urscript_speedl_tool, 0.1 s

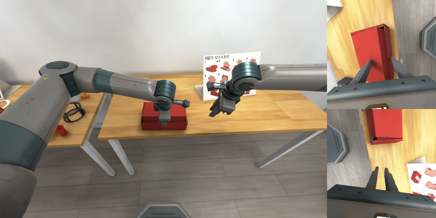R 243 456 415, -4 95 30, 25 -29 92, 22. L 3 509 429, 0 93 37, 1 37 -93, 75. Base. Head 0 46. Camera 611, 0 72 69, 100 0 0

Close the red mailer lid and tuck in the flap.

speedl(in_tool([-0.027, 0.001, -0.017, 0.06, -0.07, -0.67]), a=5) # right
rq_move(210) # right
speedl(in_tool([0.004, 0.016, 0.036, -0.57, -0.02, 0.01]), a=5) # left
rq_move(97) # left
set_base([0.000, 0.000, 0.00])
set_head([0.00, 0.00])
